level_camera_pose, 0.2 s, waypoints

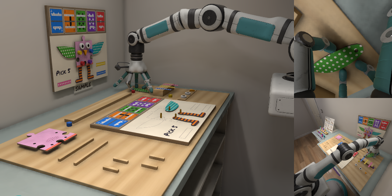R -52 324 1341, 0 100 0, 54 0 84, 53, tips 0 -35 135, 112 -36 130, 21 28 135, -21 28 135, -113 -37 129. Base. Camera 336, 0 27 96, 100 0 0
R487581585500600500554500584053t500500500i500500500m500500500r500500500l500500500 B500500500

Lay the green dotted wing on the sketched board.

R487582585500600500554500584044t500505497i501500499m497496497r503496497 B500501500
